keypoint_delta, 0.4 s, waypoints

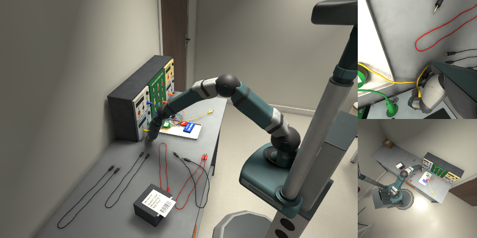R -176 813 1011, -49 50 72, -15 77 -63, 9, tips 17 30 107, 18 64 108, 6 44 74. Base. Camera 857, 0 58 81, 100 0 0

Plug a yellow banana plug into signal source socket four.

R501500500499507494501494505t500505500i501491500m500500500
